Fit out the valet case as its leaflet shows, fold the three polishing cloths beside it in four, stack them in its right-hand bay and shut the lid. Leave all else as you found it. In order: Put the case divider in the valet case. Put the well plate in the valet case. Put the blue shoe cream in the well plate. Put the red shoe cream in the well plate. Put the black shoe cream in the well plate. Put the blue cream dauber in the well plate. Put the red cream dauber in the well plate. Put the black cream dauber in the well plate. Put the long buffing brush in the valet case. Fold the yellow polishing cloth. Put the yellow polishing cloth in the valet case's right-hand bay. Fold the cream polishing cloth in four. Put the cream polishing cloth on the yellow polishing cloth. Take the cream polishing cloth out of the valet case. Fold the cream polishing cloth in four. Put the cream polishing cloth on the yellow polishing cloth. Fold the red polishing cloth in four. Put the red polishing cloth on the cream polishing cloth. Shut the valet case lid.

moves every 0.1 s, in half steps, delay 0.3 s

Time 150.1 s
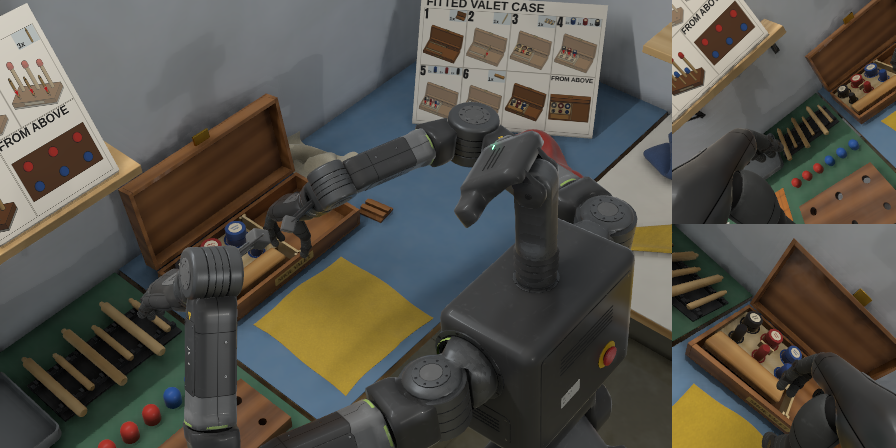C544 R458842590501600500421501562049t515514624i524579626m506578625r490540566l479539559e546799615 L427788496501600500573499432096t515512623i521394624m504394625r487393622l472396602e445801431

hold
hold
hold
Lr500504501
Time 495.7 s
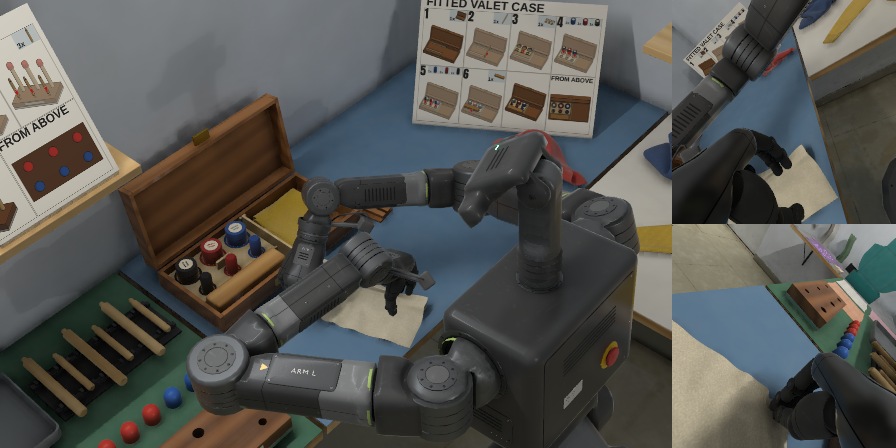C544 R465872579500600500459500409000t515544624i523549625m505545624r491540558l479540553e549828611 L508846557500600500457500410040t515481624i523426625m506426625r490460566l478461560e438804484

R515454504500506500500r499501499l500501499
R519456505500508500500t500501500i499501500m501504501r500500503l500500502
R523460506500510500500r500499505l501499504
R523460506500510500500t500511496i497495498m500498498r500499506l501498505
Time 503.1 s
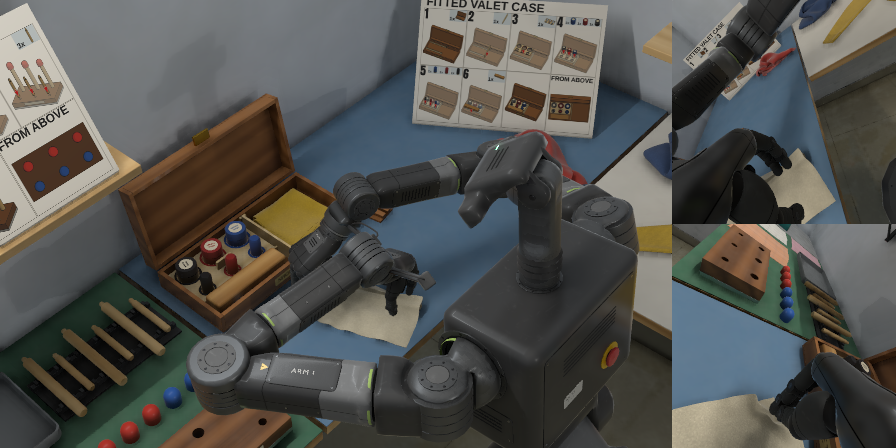C544 R468864580499600500410499457000t514547623i522545624m506550625r490542557l478542551e561825620 L508846557500600500457500410040t515481624i523426625m506426625r490460566l478461560e438804484

Rt503513495i499496498m499492496r500500502l501499502
Rt504519491i497492496m499488493r500500501l501499501
Rl501500500
Rt503515493i497493497m499489494r500500499
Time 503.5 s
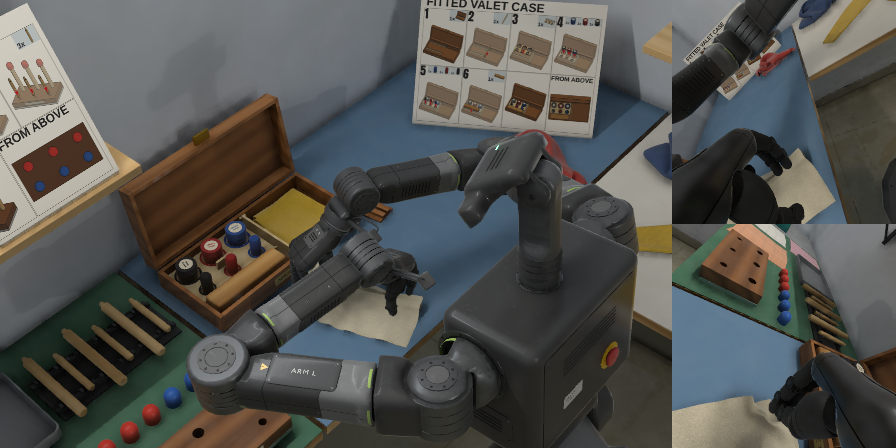C544 R468861580499600500410500457000t514548622i523546624m506551625r490542557l478542552e561823620 L508846557500600500457500410040t515481624i523426625m506426625r490460566l478461560e438804484

Rt502511495i498495498m497491495
Rr499500500
R503498500t502513494i498493497m498490495r500500501
Rt503516492i497492496m500488494
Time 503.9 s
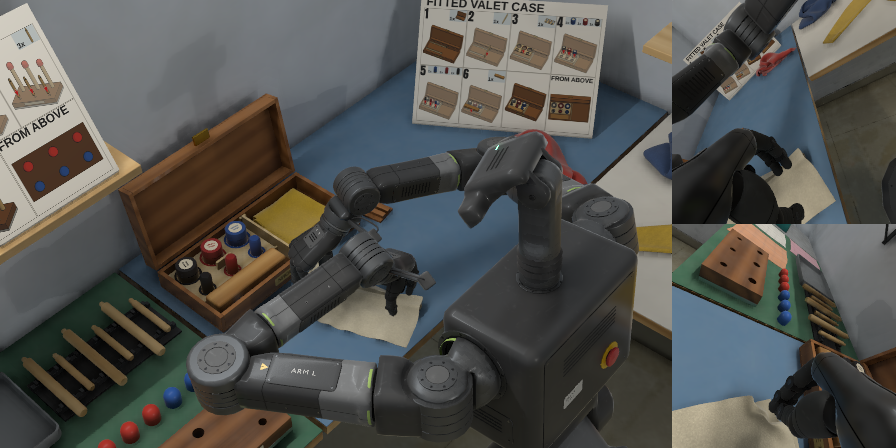C544 R468861580499600500410500457000t515549622i523547625m508551626r490542558l479541552e561823620 L508846557500600500457500410040t515481624i523426625m506426625r490460566l478461560e438804484

Rt504517491i497492496m500488493r500500499
Rt503515493i497493497m500490494
Rt501509496i498496498m497492496r500500499
Rt501508497m497493496r500500501l500500501
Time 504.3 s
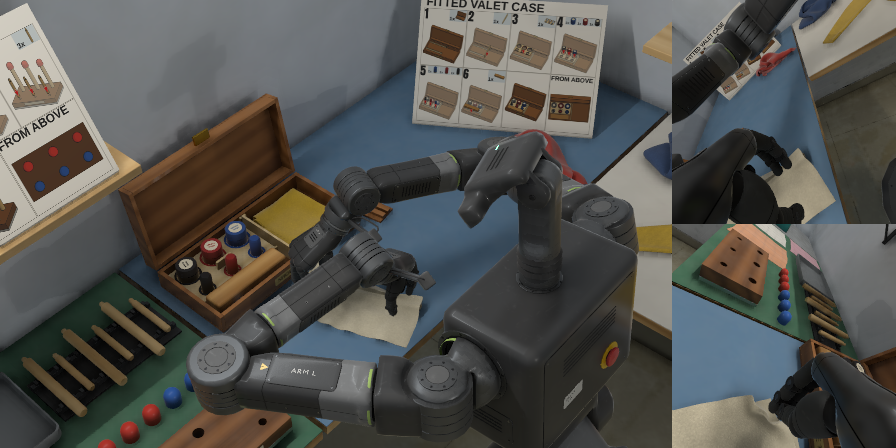C544 R468861580499600500410500457000t515549622i524547624m507550626r490542558l479541552e561823620 L508846557500600500457500410040t515481624i523426625m506426625r490460566l478461560e438804484

Rt502512494i497494497m498490494
Rt503516492i497492496m499488493
Rt503517491i497491496r500500499l500500499
Rt503518491i497490496m499487493
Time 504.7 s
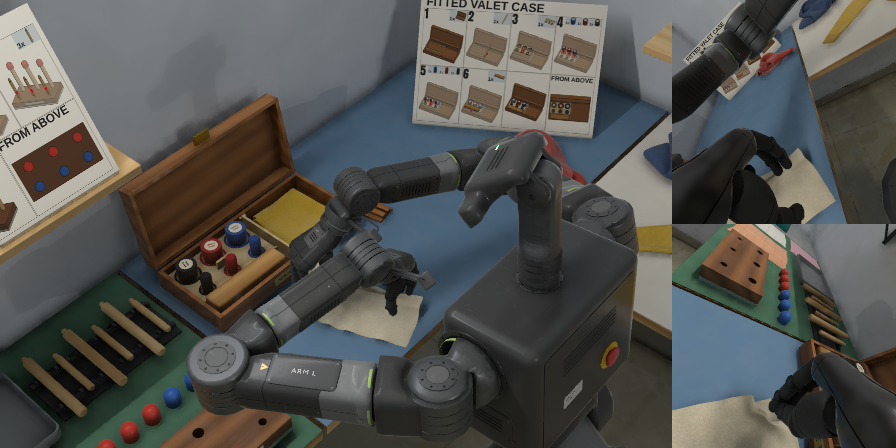C544 R468861580499600500410500457000t515549622i524547624m506551626r490542558l478541553e561823620 L508846557500600500457500410040t515481624i523426625m506426625r490460566l478461560e438804484

Ri496491496r500501498
Rt503515492i496493496m499489493
Rt503514493m500490494
Rt505519490i498490495m501487493
R501498498500502500500t504514493i499494497m501490494r500499501 L497498495
R502498497500508500500t502494500i501510502m501507499r500500503l500500502 L489496489
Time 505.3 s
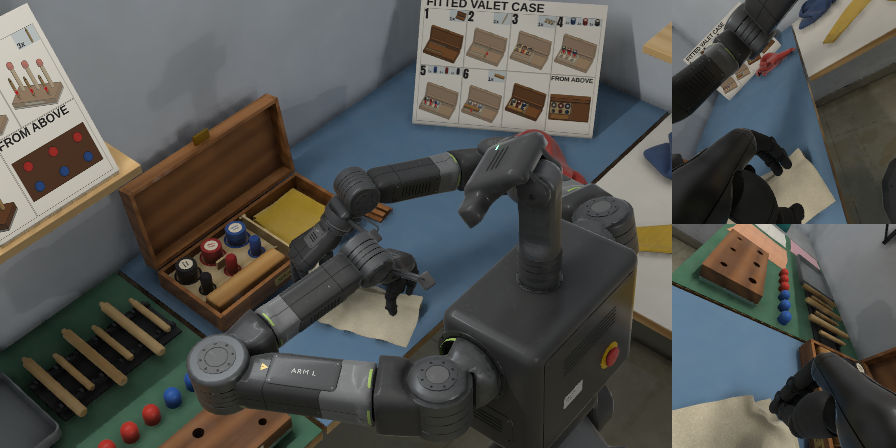C544 R468861580499600500410500457000t513550622i522547624m504550625r490543557l478541552e561823620 L508846557500600500457500410040t515481624i523426625m506426625r490460566l478461560e438804484

R504500495500514500500t501475504i501526503m502524501r500499505l500499503 L479492481
R505500497500520500500t501464504i501530502m500529502r500498508l501498507 L468490472
R505500497499528502500i500524501m501521501 L458488462
R508500493499534502500t500482500i499513499m501511499 L447486454
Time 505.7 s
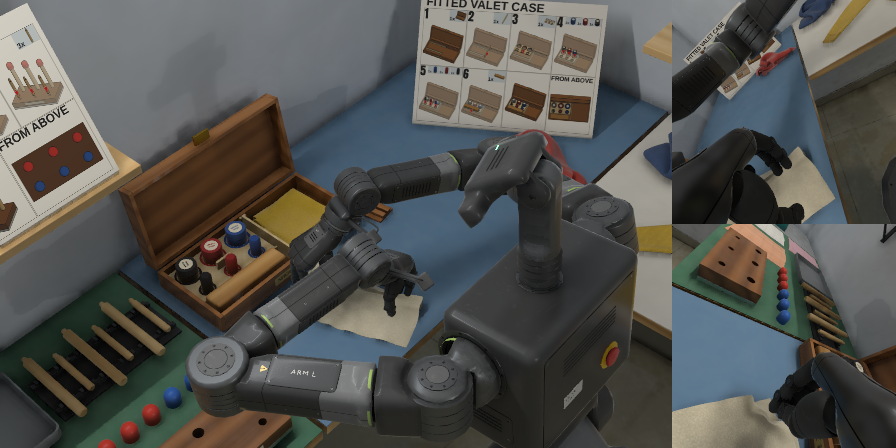C544 R468861580499600500409500459000t514551621i524548624m504551624r490542558l478541552e561823620 L507846556500600500457500410040t515481624i523426625m506426625r490460566l478461560e438804482

R508502493502536501500 L441484449
R508502493502536501500e497500498 L438484449
R508502493500538500500t500498500 L437486451501500498500
R507500495500538500500 L435488454505502497500
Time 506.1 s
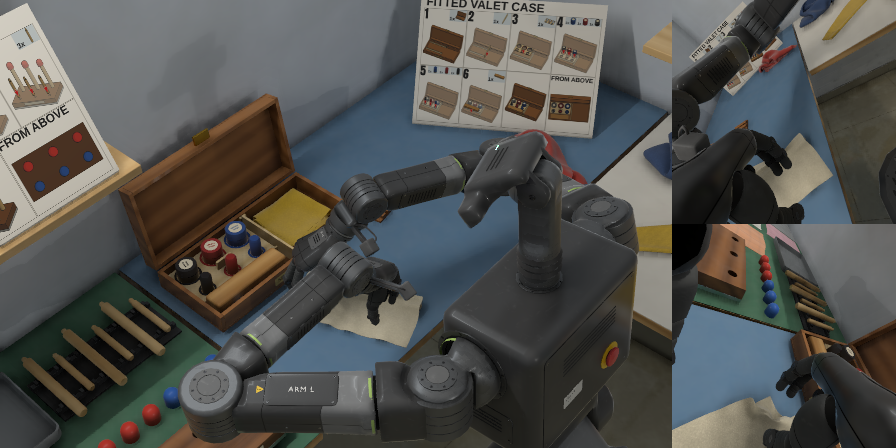C544 R469862579499600500403499477048t515516625i524579626m506579626r490540566l479539559e562824621 L498844549500600500457500410040t515481624i523426625m506426625r490460566l478461560e437803468

R507502495502538501500 L432490454512502494500
R508502496502538501500 L429490457515502494500
R509502495500538500500 L428492459516502492500
R508500493499538502500 L430492460516504492500
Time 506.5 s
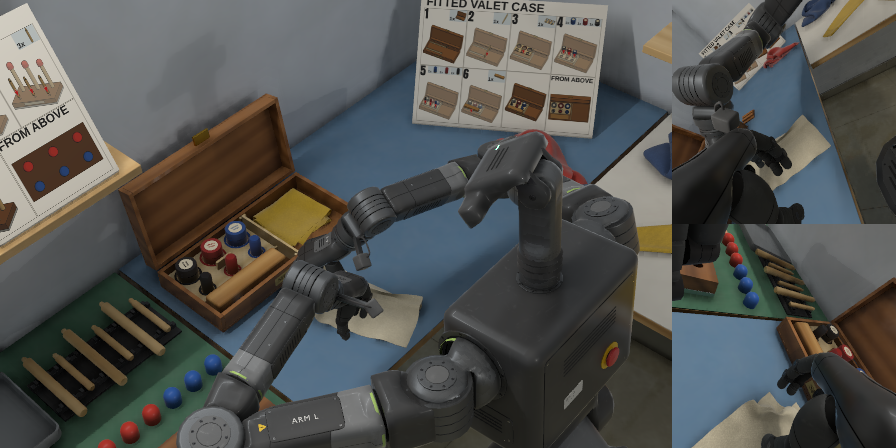C544 R470863578499600500400499504054t515512625i524581625m506581625r490540566l479539559e561825620 L485842539501600502456503410040t515481624i523426625m506426625r490460566l478461560e439803447

R507504495500534503500 L436494462516502492500
R505512497502526501500 L445494467513502493500
R506522499501516498500 L456494475509502495500
R504528501 L468496482507502498500
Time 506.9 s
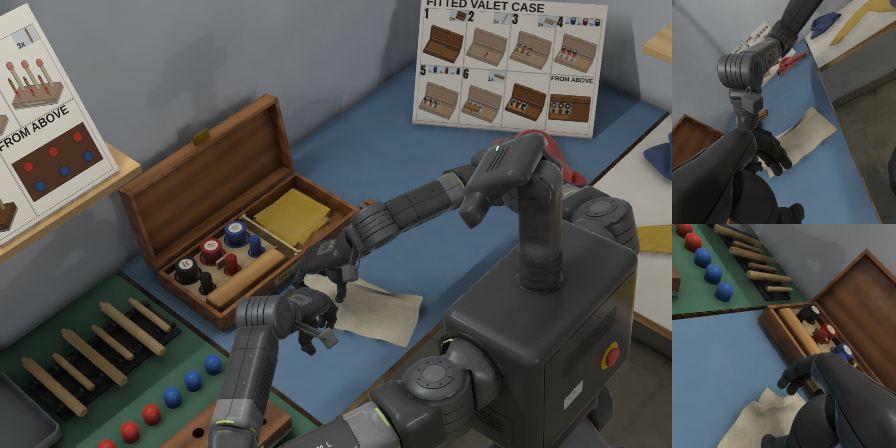C544 R471863577498600501405498531054t515512625i524581625m506581625r490540566l479539559e558828617 L470840530507599514455516412040t515481624i523426625m506426625r490460566l478461560e447804427

R504524501 L483498489504502498500
L494496495
L501496498500500500500
L503498500
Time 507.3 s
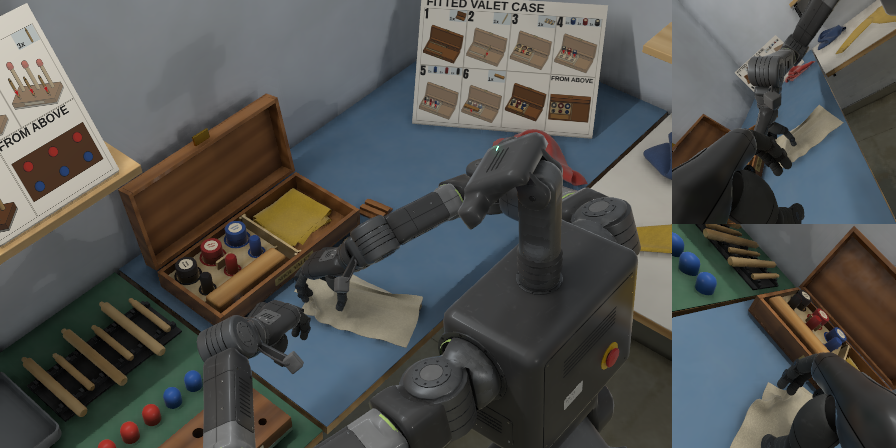C544 R472868576498600502410498544054t515512625i524581625m506581625r490540566l479539559e556831615 L460839525511597522455525414040t515481624i523426625m506426625r490460566l478461560e452803419

hold
hold
hold
R501500498
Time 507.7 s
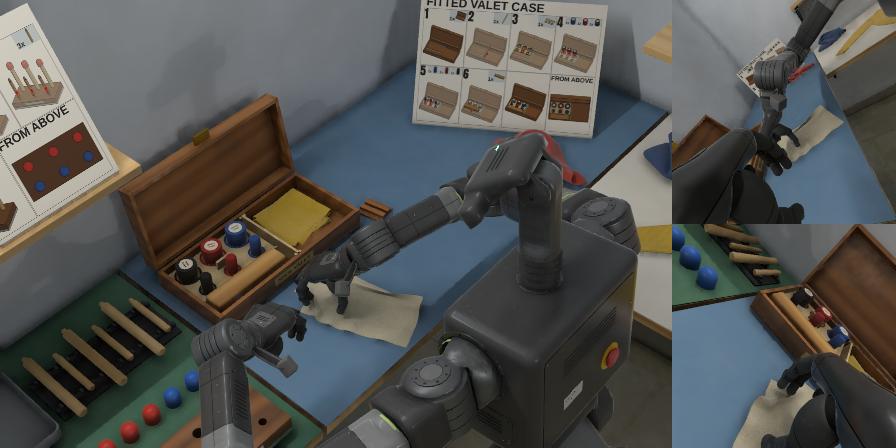C544 R472869576498600502410498544054t515512625i524581625m506581625r490540566l479539559e557832615 L459839524512597523455526415040t515481624i523426625m506426625r490460566l478461560e452803418

R500502497
R499508494e494498498
R498510493
R498512496
R501514498
R503512500
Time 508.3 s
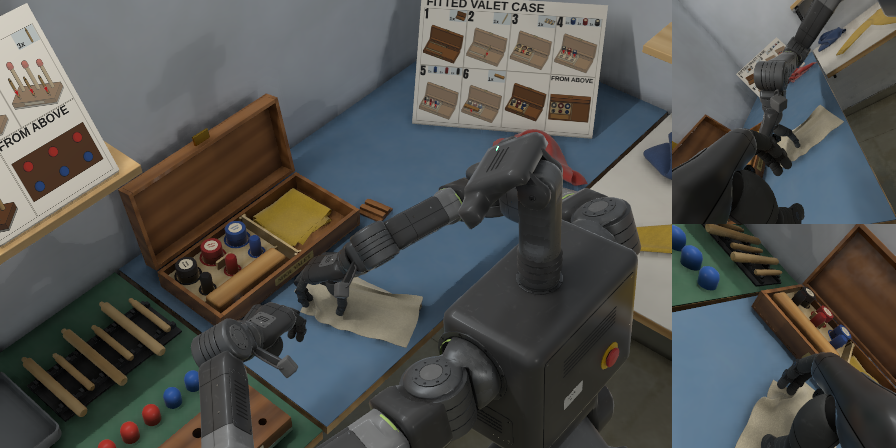C544 R471870576498600502410498543054t515512625i524581625m506581625r490540566l479539559e556832614 L459839524512597523455526415040t515481624i523426625m506426625r490460566l478461560e452803418

R503506500
R503504500
hold
hold
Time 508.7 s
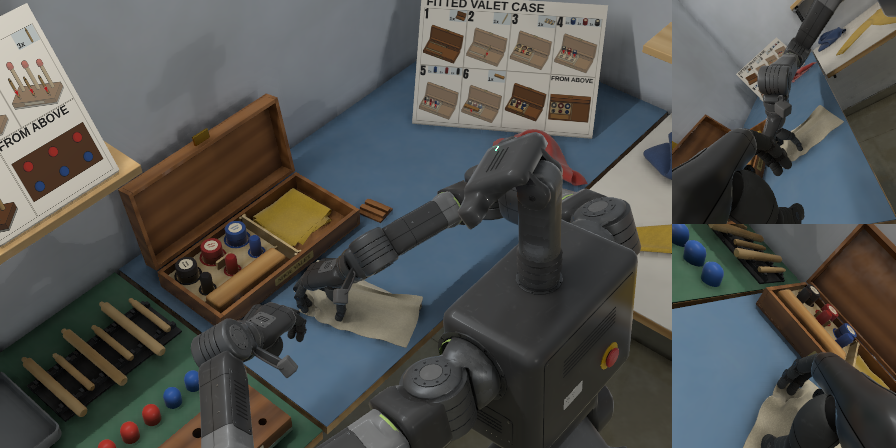C544 R471873575498600502410498543054t515512625i524581625m506581625r490540566l479539559e556833614 L459839524512597523455526415040t515481624i523426625m506426625r490460566l478461560e452803418

Rt500505500i500495500m500495500
hold
Ri500495500m500495500
Rt500505500i500495500m500495500
Ri500495500
Rt501505500i500495500m500495500
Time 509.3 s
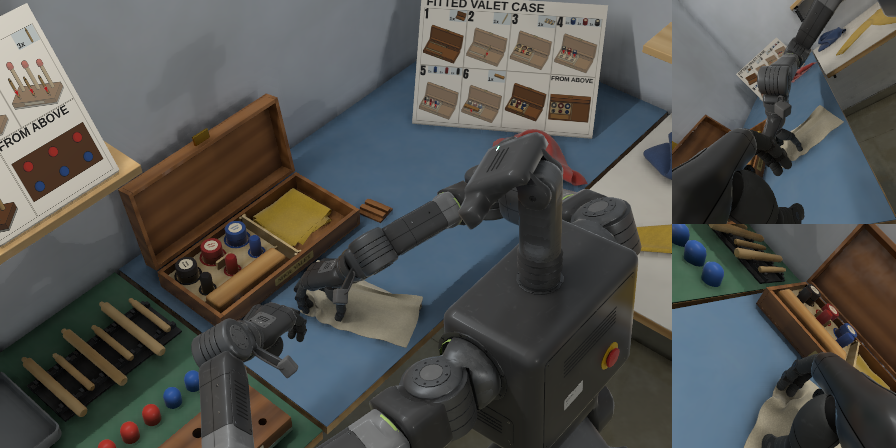C544 R471873575499600501410498543049t515513624i524578625m506578625r490540566l479539559e556833614 L459839524512597523455526415040t515481624i523426625m506426625r490460566l478461560e452803418

Rt501505500i500495500m500496500
Rt501505500i500495500m500496500
Rt500505500i500495500m500496500
Rt500506500i500495500m500496500
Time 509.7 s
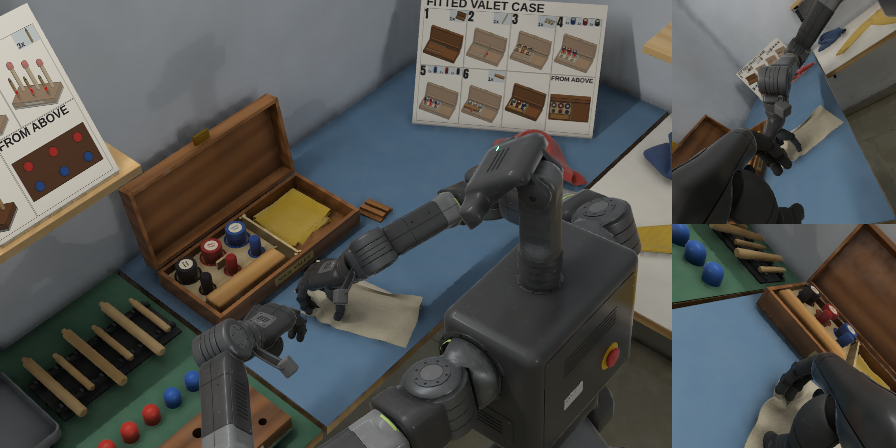C544 R471873575499600501410498543041t514516625i524572625m506572625r490540566l479539559e556833614 L459839524512597523455526415040t515481624i523426625m506426625r490460566l478461560e452803418

Rt500506500i500495500m500495500
Rt501506500i500494500m500495500
Rt501506500i500494500m500495500
Rt501506500i500494500m500495500
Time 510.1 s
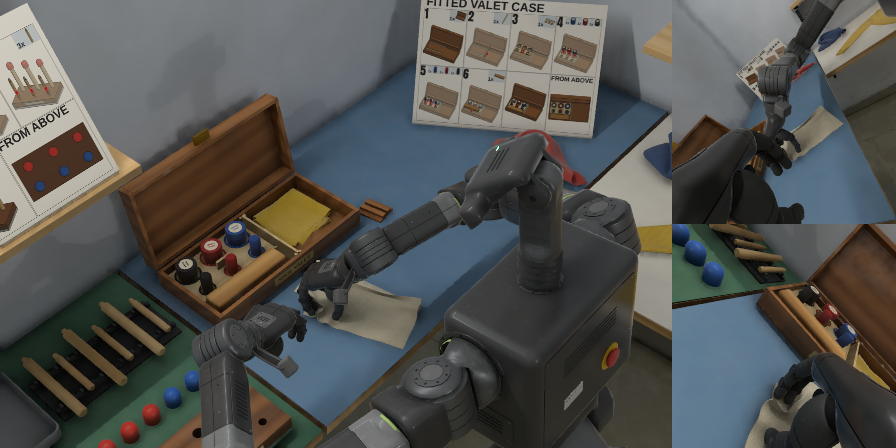C544 R471873575499600501410498543032t514520625i524565626m506567625r490540566l479539559e556833614 L459839524512597523455526415040t515481624i523426625m506426625r490460566l478461560e452803418

Rt500506500i500494500m500495500
Rt500507500i500494500m500495500
Rt500507500i500494500m500495500
Rt500507499i500494499m500495500
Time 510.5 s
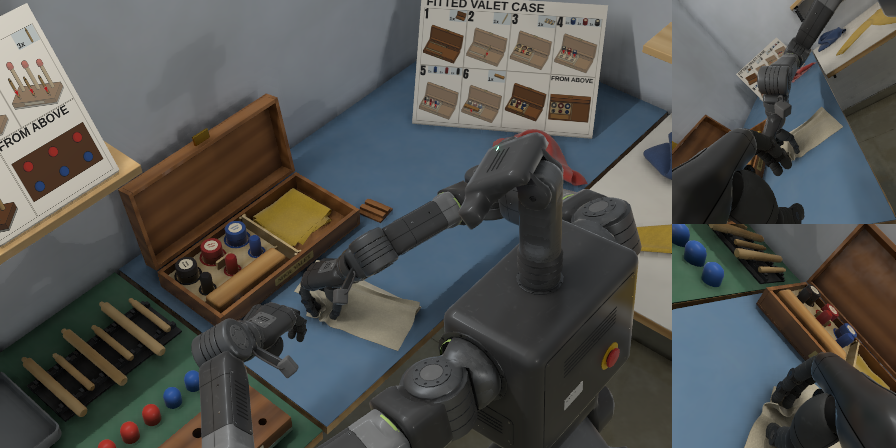C544 R471873575498600501410498543020t515525625i524558626m506561625r490540566l479539559e556833614 L459839524512597523455526415040t515481624i523426625m506426625r490460566l478461560e452803418

Rt500507499i500493498m500495500
Rt500506500m500495500
Rm500494500
Rt501501500m500494500
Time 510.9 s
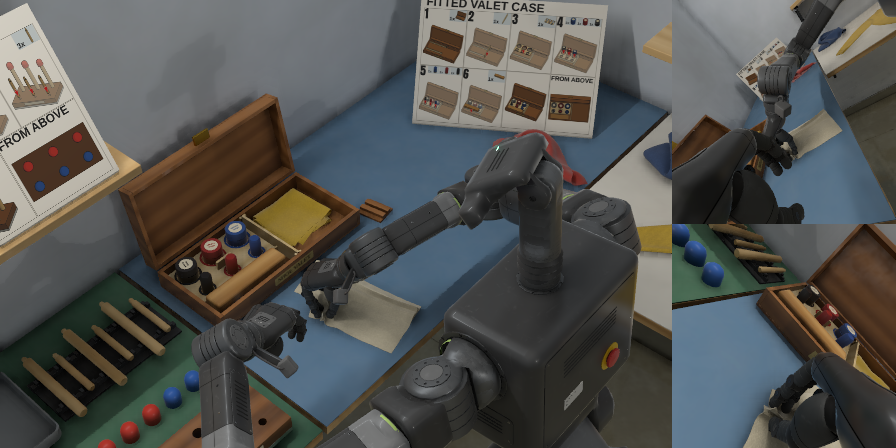C544 R471873575498600502410498543006t515532625i524551626m506555625r490540566l479539559e556833614 L459839524512597523455526415040t515481624i523426625m506426625r490460566l478461560e452803418

Rt502513496i497495499m499494497r500500499
Rt503525491i496490496m498489493r500500497l500500498
R504502501t504533486i494486494m498486491
R504494501r500500497l501500497
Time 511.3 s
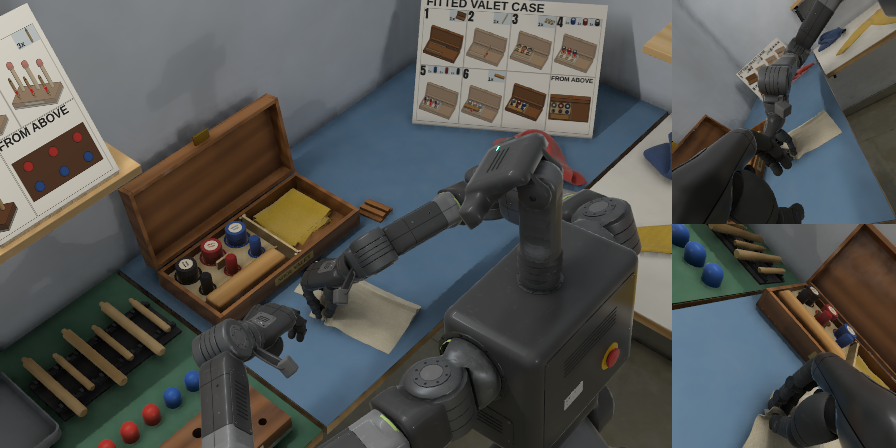C544 R471873575498600502410498543002t515533625i525548625m507551627r490540566l479539559e556833614 L459839524512597523455526415040t515481624i523426625m506426625r490460566l478461560e452803418

R503484502i494488494r500500497
R505472504l501501498
R506462505t504531486i494487494r500500497l500500498
R508456506498502499500l500500498
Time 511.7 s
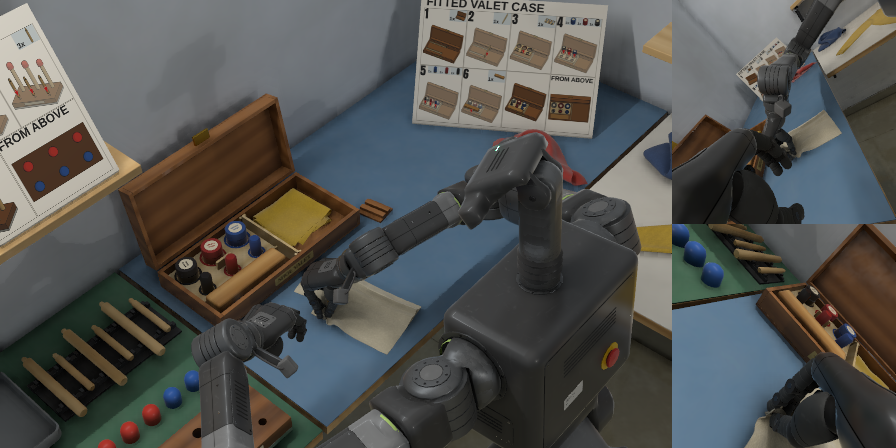C544 R471873575498600502410498543000t515535625i526546624m506549625r490540563l479539557e556833614 L459839524512597523455526415040t515481624i523426625m506426625r490460566l478461560e452803418

R510456510497502495500i496483492r500501497l500500498
R512458520496504492500l500501498
R514460524496506492500r500501498l500501498
R517462526495506491500i494486493m498486492r499501498e503472512
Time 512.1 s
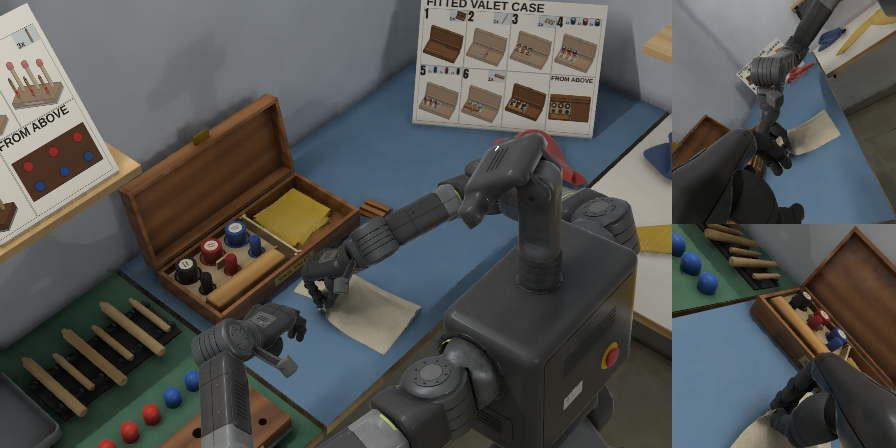C544 R472866576499600501410498544000t514536625i522549625m506549625r490540559l479539554e556830615 L459839524512597523455526415040t515481624i523426625m506426625r490460566l478461560e452803418

R517464526493506489500t504531486i494487494l500501499e503470512
R516466525493506489500r499501499
R514470521496506492500r500502499l500501499
R513478516498504493500i495486493
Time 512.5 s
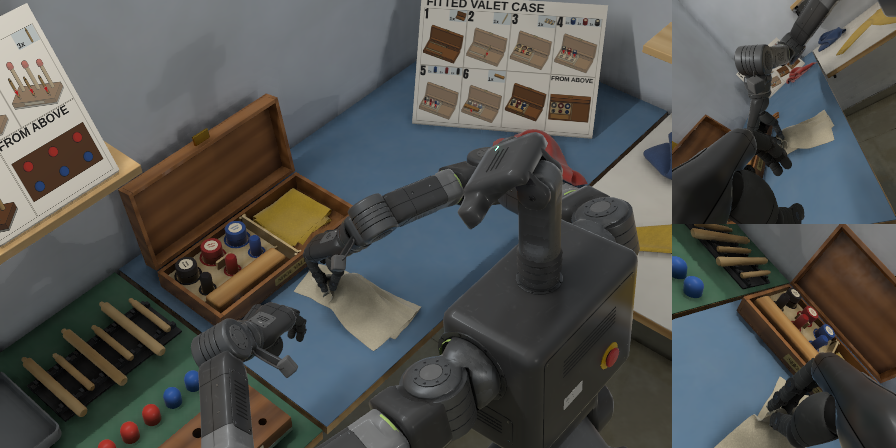C544 R474858580505600498412505547000t515536625i525547625m507549625r490541557l479541552e556825617 L459839524512597523455526415040t515481624i523426625m506426625r490460566l478461560e452803418

R510484510498502496500
R506492505i495485493
R503496502
hold
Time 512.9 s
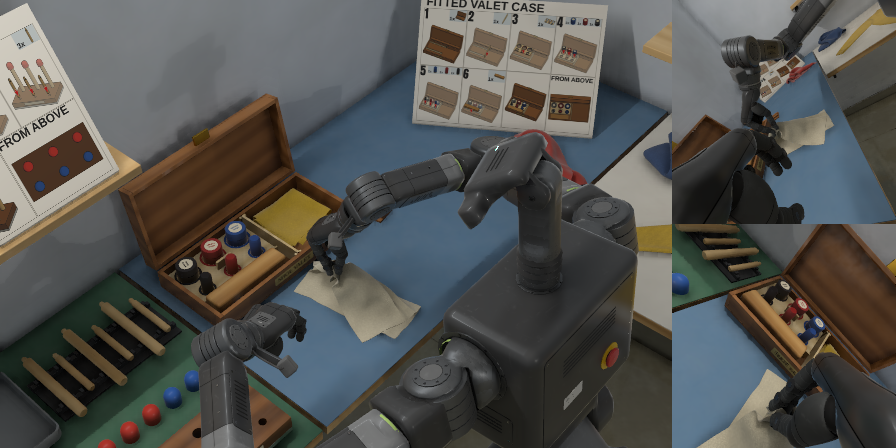C544 R477852584511599494414512550000t515536625i524548625m507549625r490543556l478542551e557821619 L459839524512597523455526415040t515481624i523426625m506426625r490460566l478461560e452803418

hold
hold
hold
R502498501498502499500 L508502506t500498500i500502500m500502500
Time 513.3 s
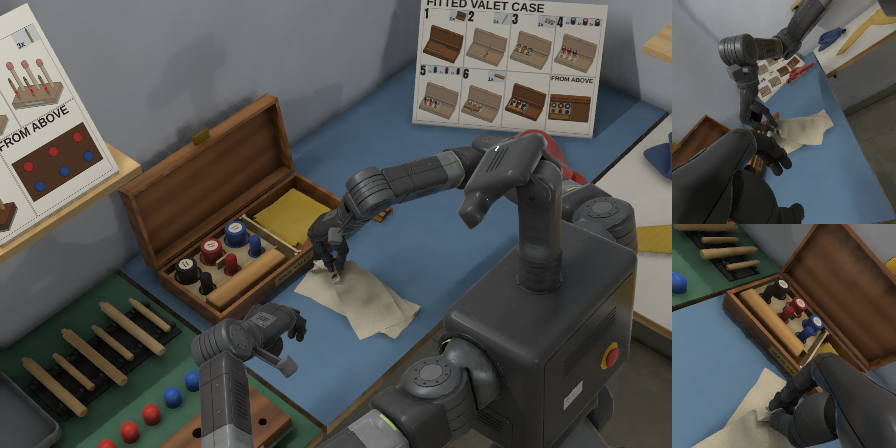C544 R478851585511599494415513550000t515536625i524548625m507549625r490543555l478542551e557820619 L459839524512597523455526415040t515481624i523426625m506426625r490460566l478461560e452803418

R498496503498502496500 L513508513t500496499i500500501m500501500l500500499
R495494503497500495500 L517514521501502498500t500490498i500503500m500504499r500500498l501500498
R493494505497500495500 L520518526t500499500i500499500m500500501r500501500l501500500
R491492508495500493500 L525524533503504500500t500495500i500503500m500503500r500500499l500500499e483508528
R490490510496500492500 L530530536t500504501i501500500m500499500r500500501l500500501e482508529
R487490510495500491500 L532532540503504500500i500501500m500499500e480512535
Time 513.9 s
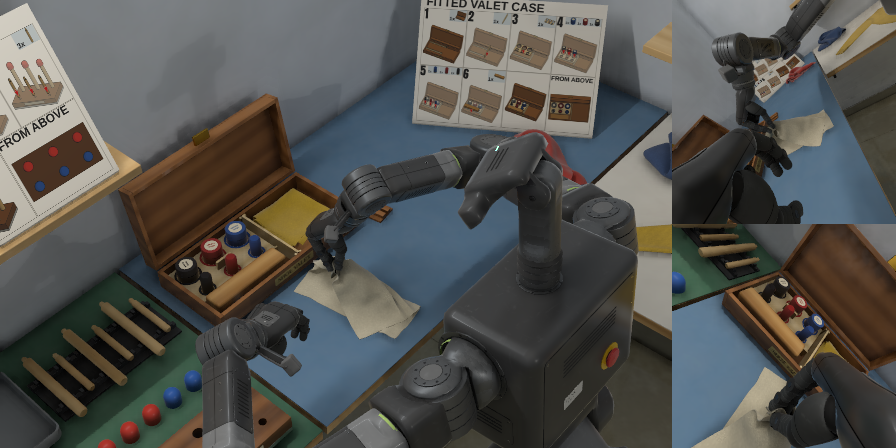C544 R477851585514599492415516551000t515536625i524548625m507549625r490543555l478542551e556820619 L460841527513596523454526415034t515476624i523427625m506428625r490460566l479461559e451804420

R488492509495500491500 L533532539503504500500
R488490509495500491500 L532532540503504500500
R488490509495500491500 L532530540503504500500
R488492509493500492500 L530530539503504500500
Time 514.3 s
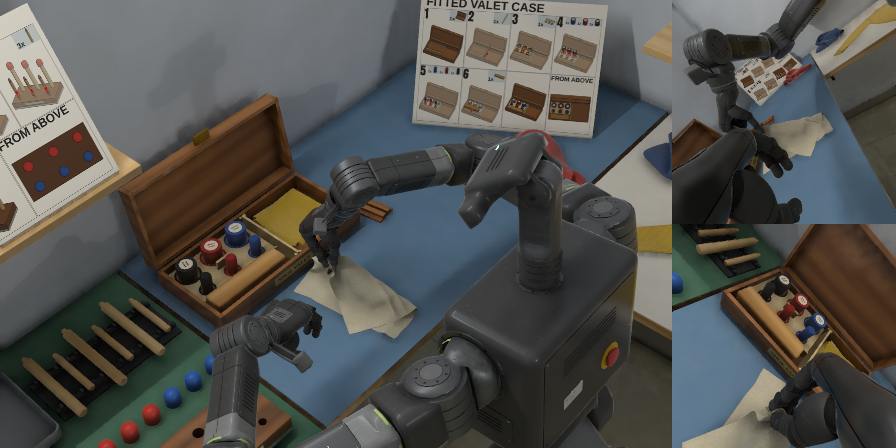C544 R475850587520597489416523550000t515536625i524548625m507549625r490543555l478542551e553818617 L466847534514596524452528416034t515477624i524428625m506428625r490460566l479461559e447806427

R490492510493500492500 L532530538501504498500
R491492508496500492500 L528526535
R492492507497500495500 L523522529503502500500
R495494503498500496500 L518516519
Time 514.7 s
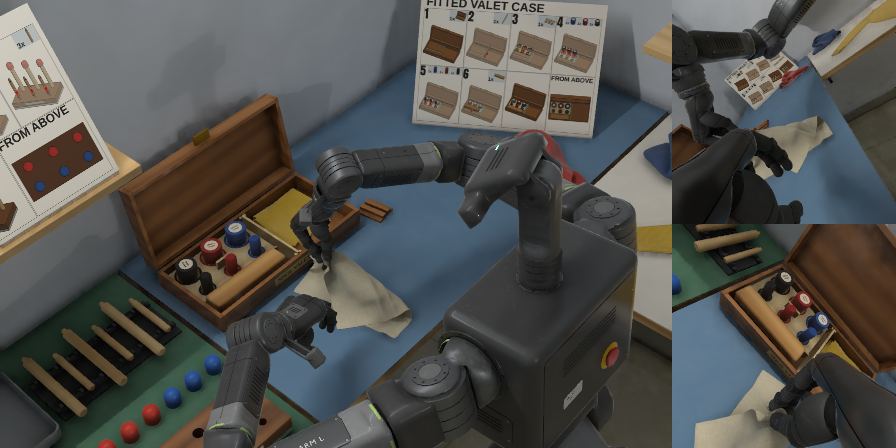C544 R472848589526595485418531549000t515536625i524548625m507549625r490543555l478542551e549816616 L472854542515596525450529418035t515478624i523428625m506427625r490460566l479461560e444811435

R498496503498500496500 L514510514
L508504509500502500500
hold
hold
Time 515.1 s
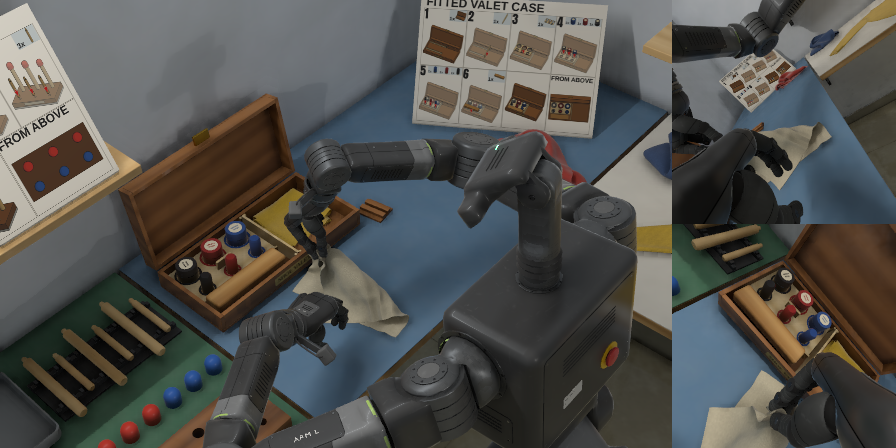C544 R470847590531593482420536548000t515536625i524548625m507549625r490543555l478542551e546814614 L476860549517595526449531420035t515478624i523428625m507427625r490460566l479461560e442815442

hold
hold
hold
R503496502
hold
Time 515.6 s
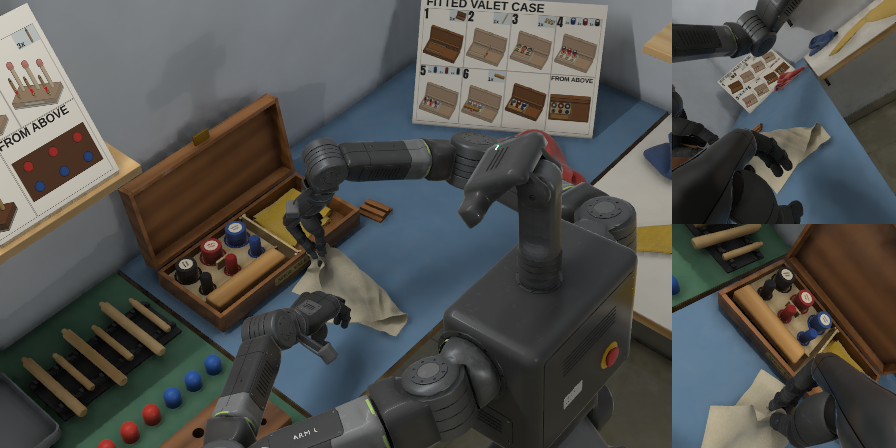C544 R469847590532593481420537548000t515536625i524548625m507549625r490543555l478542551e546814614 L477860550517595526448531420035t515478624i523428625m506427625r490460566l479461560e441815444

hold
R503498500
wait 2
L508498503502494501500
L513500506503490500500
L521500509503484500500e497492500
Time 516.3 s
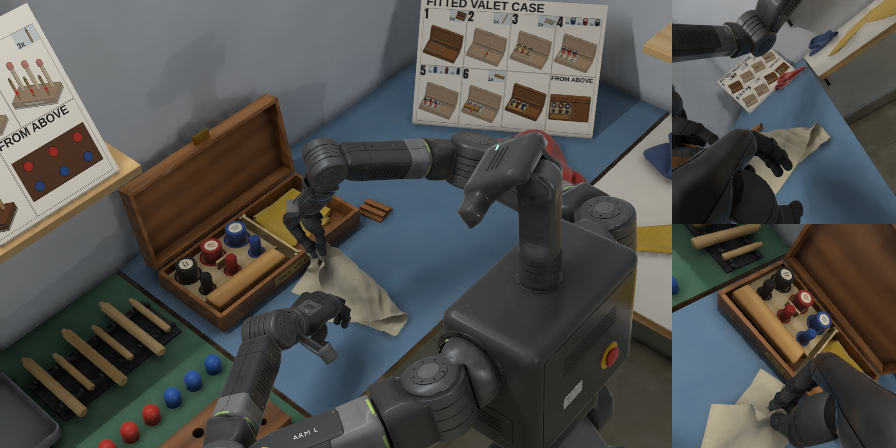C544 R470847591532593481420537548000t515536625i524548625m507549625r490543555l478542551e546814614 L477860550517595526448531420035t515478624i523428625m507427625r490460566l479461560e441815444

L526502513503480500500
L532500518506474499500
L539502518508470499500
L542500518508468499500e513562510
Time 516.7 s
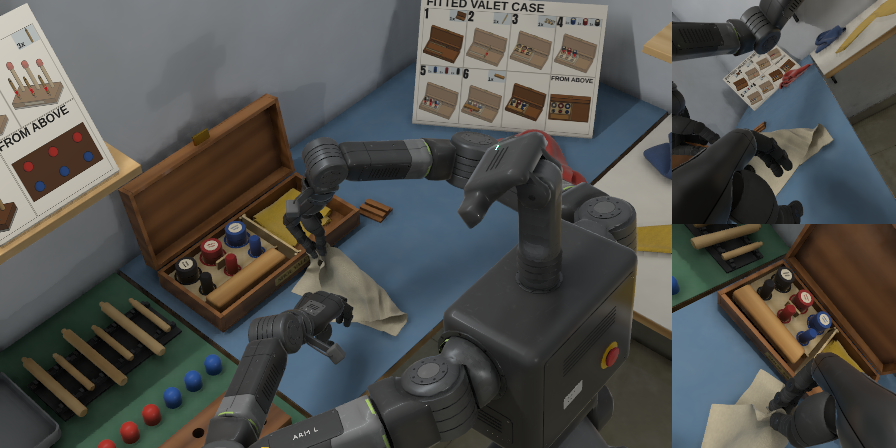C544 R470847591532593481420537548000t515536625i524548625m507549625r490543555l478542551e546814614 L479861551515595528454532417035t515478624i523428625m506427625r490460566l479461560e441815444

L540500521508466499500e518582516
L538502522510464497500e521584524
L540502524510466497500e526584535
L539502525508468499500
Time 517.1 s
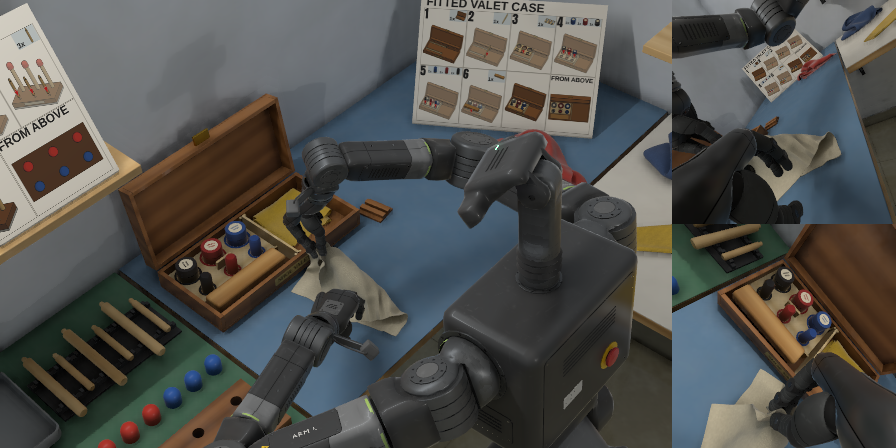C544 R470847591532593481420537548000t515536625i524548625m507549625r490543555l478542551e546814614 L486861555510593534471536411035t515478624i523428625m506427625r490460566l479461560e442820446

L537504527507470501500
L534512532506478499500
L530518533
L522520530
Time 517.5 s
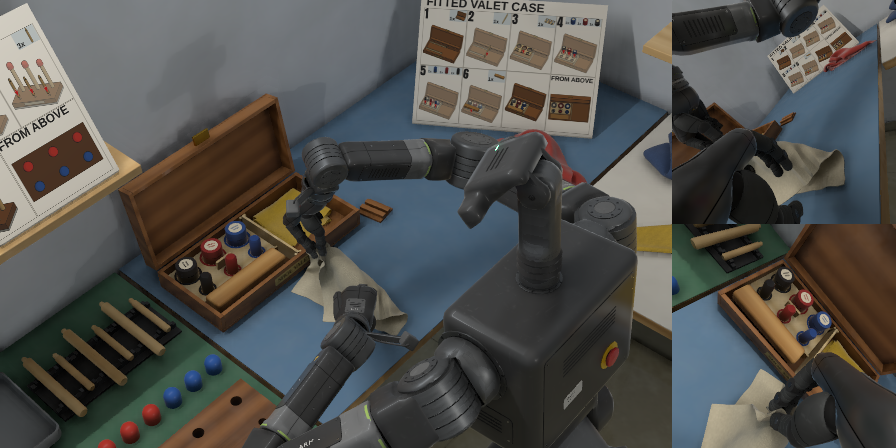C544 R470847591532593481420537548000t515536625i524548625m507549625r490543555l478542551e546814614 L493862560503591541494541409035t515478624i523428625m506427625r490460566l479461560e447838453

L517516524
L510510513
L505502504
hold
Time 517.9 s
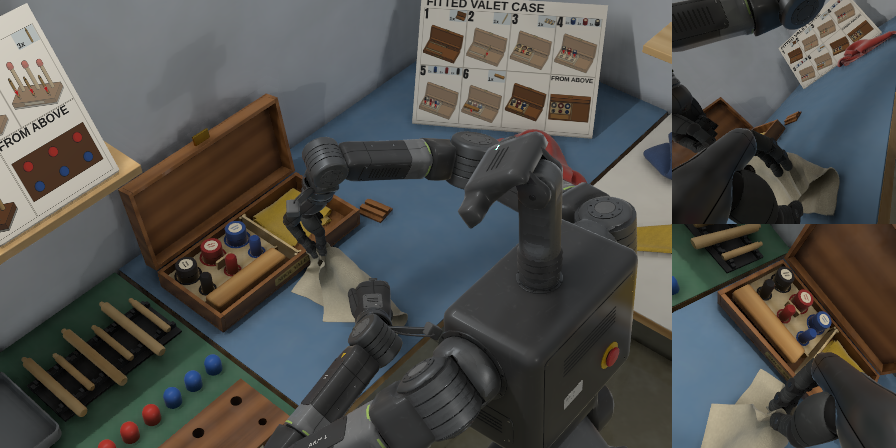C544 R470847591532593481420537548000t515536625i524548625m507549625r490543555l478542551e546814614 L499865566499590544503544410035t515478624i523428625m506427625r490460566l479461560e453849462

hold
L501498498502498501500
L503500500504498501500
L503500500504500501500
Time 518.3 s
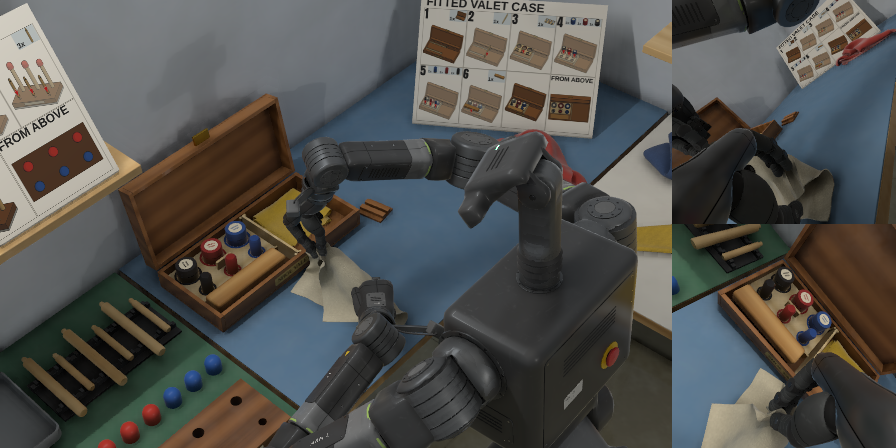C544 R470847591532593481420537548000t515536625i524548625m507549625r490543555l478542551e546814614 L500867568499590543503543410035t515478624i523428625m506427625r490460566l479461560e454851464

L501502498507500501500
L501502498510500500500
L503502500510500500500
L503502500510500500500
